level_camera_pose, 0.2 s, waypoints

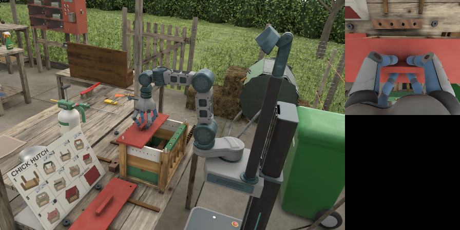R -96 693 1237, 0 100 -2, 90 0 43, 38, tips 0 -30 156, 28 0 156, 0 27 157, -28 0 158. Base. Camera 950, 4 45 89, 100 -8 0
R476673559500600498590500543038t500500500i500500500m500500500r500500500 B500500500

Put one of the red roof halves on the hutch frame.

R476673559501600498590500543055t500493501i511500501m500511500r492500500
